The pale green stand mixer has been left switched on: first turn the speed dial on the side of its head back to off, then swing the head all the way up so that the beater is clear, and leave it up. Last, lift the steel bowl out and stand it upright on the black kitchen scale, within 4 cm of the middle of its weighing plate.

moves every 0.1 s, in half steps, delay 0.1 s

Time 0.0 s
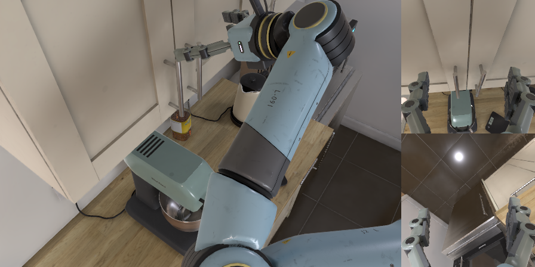C550 R682706436501600500402501479104e697674362 L498586377435543562569500572104e503597277

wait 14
R500506500e500506500 L500506500e500504500
R500522500e500522500 L500520500e500520500
R502536499e500536500 L502536499e499540503
R502542499e500544500 L501542497e498550505
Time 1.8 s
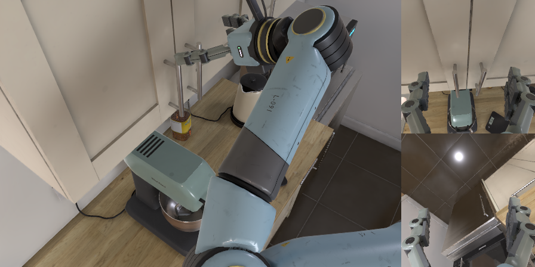C550 R682709436501600500402500479104e697676362 L498589377435543562569500572104e503598277

R500536500e500540500 L499536498e500542500
R499522498e498526501 L499522498e500526500
hold
hold
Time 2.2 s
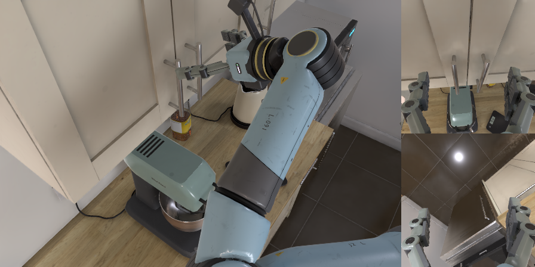C550 R682716436501600499402501479104e697684362 L498596377435543562569500572104e503607278

hold
hold
hold
hold
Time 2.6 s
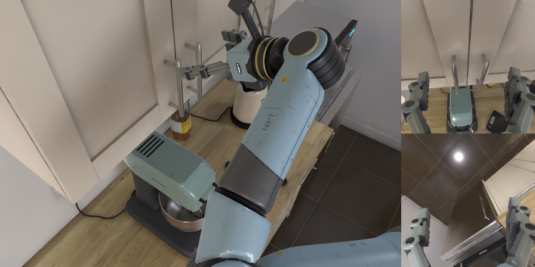C550 R682716436501600500402501479104e696684362 L498596377435543562569500572104e503607278

hold
hold
hold
hold
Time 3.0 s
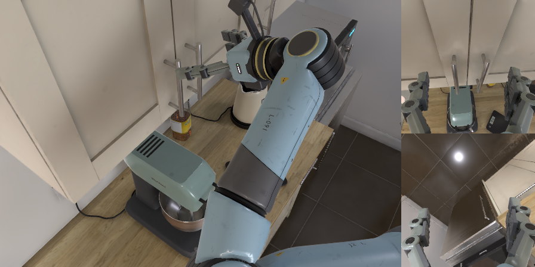C550 R682716436501600500402501479104e697684362 L498596377435543562569500572104e503607278

hold
hold
hold
hold
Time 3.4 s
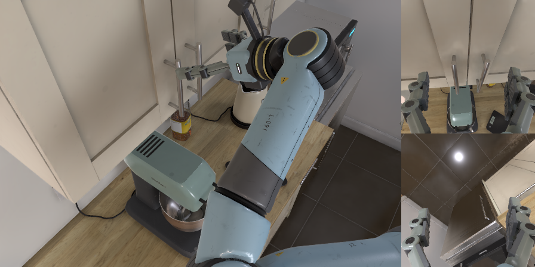C550 R682716436501600500402501479104e697684362 L498596377435543562569500572104e503607278

hold
hold
hold
hold
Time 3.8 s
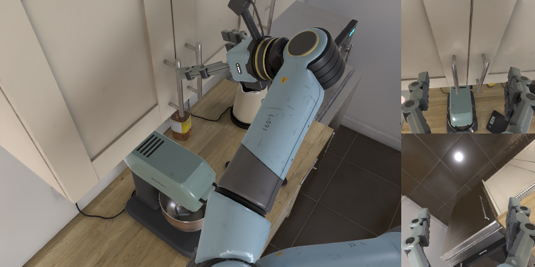C550 R682716436501600500402501479104e697684362 L498596377435543562569500572104e503607278

hold
hold
hold
hold
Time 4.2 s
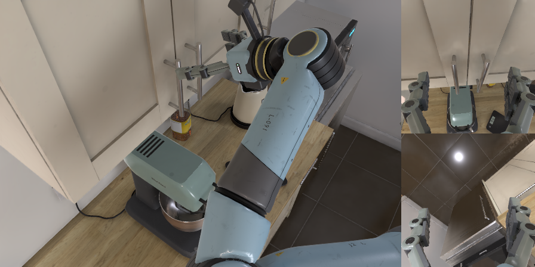C550 R682716436501600500402501479104e697684362 L498596377435543562569500572104e503607278

hold
hold
hold
hold
